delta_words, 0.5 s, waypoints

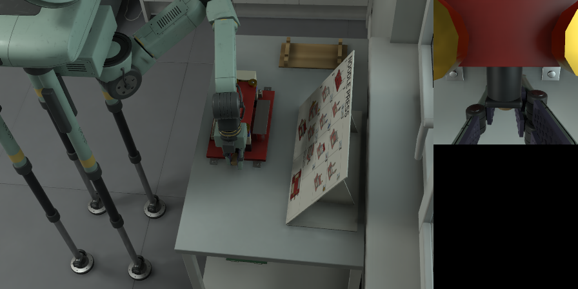R -111 1518 1069, 1 100 0, 99 -1 -16, 21. Base. Camera 1560, -9 80 59, 99 11 0

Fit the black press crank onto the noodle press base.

R down 2 away 1 tipaway 0 open 19 B500500500
